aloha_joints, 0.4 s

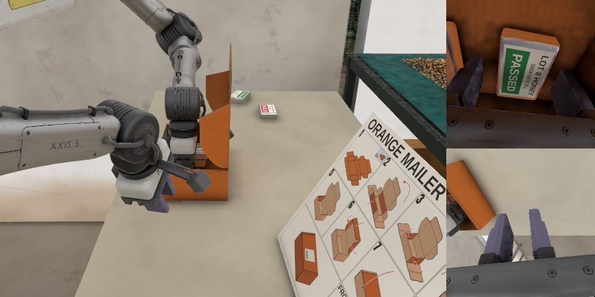R joints 46 64 -86 124 58 -47 72, 355 -217 140, 13 42 -90, -13 -89 -44, 24. L joints 41 25 -90 102 42 -81 87, 341 57 31, 0 0 -100, 11 -99 0, 86. Torso joints 486. Base. Camera 527 -799 539, -10 88 -46, 99 11 1
[0.720, 0.445, -1.563, 1.788, 0.739, -1.408, 1.520, 0.91, 0.804, 1.109, -1.495, 2.156, 1.018, -0.815, 1.253, 0.25, 0.486, 0.000, 0.000, 0.000]

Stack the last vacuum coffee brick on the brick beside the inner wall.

[0.772, 0.596, -1.505, 2.091, 0.809, -1.557, 1.658, 0.91, 0.803, 1.108, -1.495, 2.159, 1.015, -0.816, 1.257, 0.25, 0.486, 0.000, 0.000, 0.000]
